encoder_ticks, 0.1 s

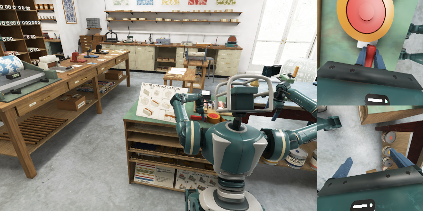R joints 151 71 -117 114 -69 102 -48, 373 -338 216, 21 0 -98, 98 -1 21, 110. L joints 107 15 -122 61 -43 67 -64, 579 57 30, -4 -33 -94, -99 11 0, 22. Torso joints 251. Base. Camera -762 318 786, 90 8 -44, 10 -100 1
3761,2857,716,3342,1264,3203,1497,110,3270,2216,665,2738,1556,2810,1314,22,251,0,0,2048

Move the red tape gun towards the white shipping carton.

3761,2857,716,3342,1264,3203,1497,110,3271,2217,665,2739,1556,2809,1316,0,251,0,0,2048
